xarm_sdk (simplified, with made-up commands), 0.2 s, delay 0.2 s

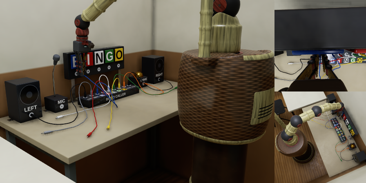R 756 265 962, 7 2 -100, 15 -99 -1, 10. Base. Camera -697 1089 1308, 73 -62 -27, -65 -76 0
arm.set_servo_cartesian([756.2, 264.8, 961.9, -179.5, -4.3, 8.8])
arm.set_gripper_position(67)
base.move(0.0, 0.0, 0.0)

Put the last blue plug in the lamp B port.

arm.set_servo_cartesian([766.4, 266.1, 962.5, -179.5, -4.3, 8.7])
arm.set_gripper_position(1)
